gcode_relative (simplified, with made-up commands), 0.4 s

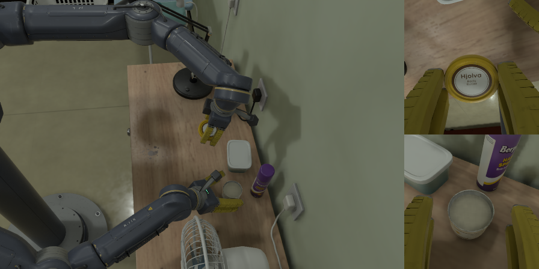R 806 98 56, 62 56 -54, 67 -74 0, 89. L 706 209 214, -18 11 -98, 5 -99 -12, 62. Camera 749 -390 1093, -6 55 -84, 98 21 7

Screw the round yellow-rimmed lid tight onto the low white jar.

T1 G91 G1 X13.8 Y13.9 Z-23.6 A0.0 B0.0 C0.0 S88.3
T2 G91 G1 X0.0 Y-0.1 Z0.0 A0.0 B0.0 C0.0 S50.1
